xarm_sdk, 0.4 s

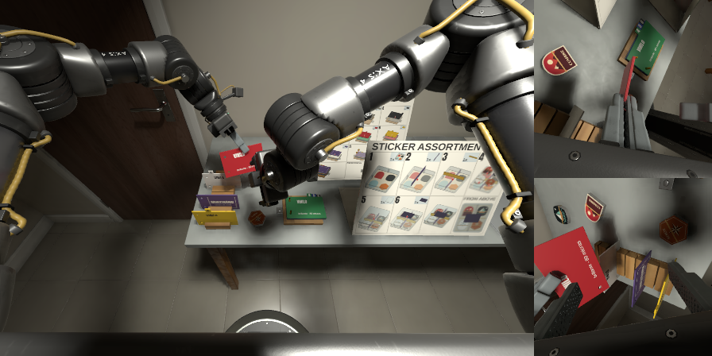R 467 23 194, 48 30 -82, -80 -23 -55, 99. L 589 70 207, -22 -54 -81, -88 -26 41, 2. Base. Head 0 50. Camera 127 1 617, 64 0 -77, 0 -100 0
right.set_servo_cartesian([467.1, 22.6, 194.1, -146.0, 7.2, -69.0])
right.set_gripper_position(768)
left.set_servo_cartesian([589.4, 70.2, 206.8, 153.4, -24.8, -61.5])
left.set_gripper_position(18)
base.move(0.0, 0.0, 0.0)
head.move(0.1, 50.0)

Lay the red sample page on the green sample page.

right.set_servo_cartesian([475.1, 55.2, 214.4, -134.9, 4.8, -63.2])
left.set_servo_cartesian([557.4, 26.0, 211.4, 137.8, -15.8, -47.1])
left.set_gripper_position(3)
